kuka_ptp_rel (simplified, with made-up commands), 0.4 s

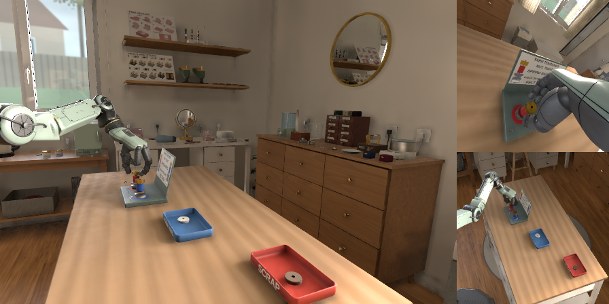R joints -77 51 52 -37 -100 82, 354 657 88, 0 0 -100, 98 -21 0, 41, tips 19 26 149, 31 86 150, 8 86 150, -13 49 80. Torso joints 591. Base. Camera 698 -331 345, 0 98 -18, 100 0 2

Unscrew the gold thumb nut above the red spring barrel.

GRIP(18.0)
SET_thumb({thumb_x 0.2, thumb_y 12.3, thumb_z 0.0})
SET_index({index_x 0.0, index_y -12.2, index_z 0.1})
SET_middle({middle_x 0.0, middle_y -9.6, middle_z 0.1})
